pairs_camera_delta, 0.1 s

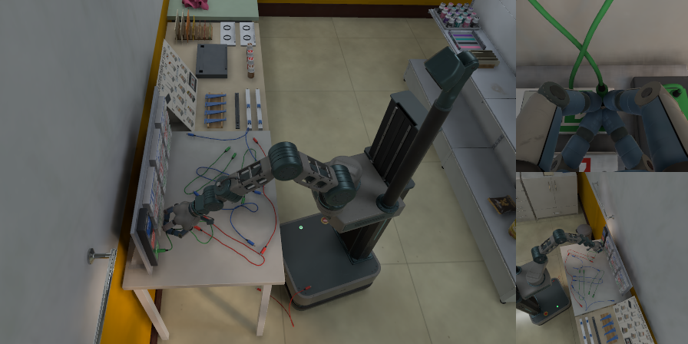R -340 207 1456, -72 45 53, -46 26 -85, 4, tips 0 -14 155, 16 0 156, 0 10 153, -9 0 153. Base. Camera 2189, 4 -61 -79

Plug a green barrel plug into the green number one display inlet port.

position x=-6 y=+1 z=+0 rotation rx=-0.1 ry=+1.5 rz=+2.0 grip=-4 thumb thumb_x=+0 thumb_y=+9 thumb_z=-5 index index_x=-19 index_y=+0 index_z=-11 middle middle_x=+0 middle_y=-12 middle_z=-8 ring ring_x=+12 ring_y=+0 ring_z=-7 | base forward=+0 left=+0 turn_left=+0.0
